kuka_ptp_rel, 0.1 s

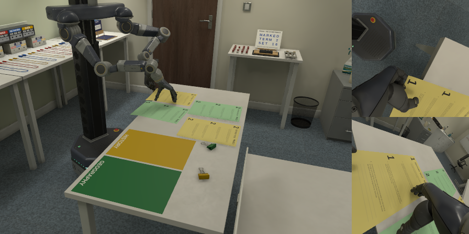R joints -19 53 -18 42 26 -67 -32, 597 92 782, -1 -15 -99, 50 85 -13, 96, tips 15 -12 123, 21 106 124, 4 106 125, -12 107 122, -28 104 102. L joints 63 72 -130 119 23 -59 -101, 417 210 779, 90 -7 -44, 44 -4 90, 25, tips 15 -19 125, 15 -74 125, 7 -44 74, -10 -40 66, -22 -39 60. Torso joints 537. Base. Camera 1730 -1094 1490, -59 67 -45, 74 67 3

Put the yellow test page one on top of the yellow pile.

R: PTP_REL {A1 -0.02, A2 0.05, A3 0.01, A4 -0.11, A5 0.02, A6 0.04, A7 -0.02}
L: PTP_REL {A1 -0.29, A2 1.60, A3 1.53, A4 0.20, A5 2.41, A6 0.25, A7 -0.83}
L: GRIP(24.4)
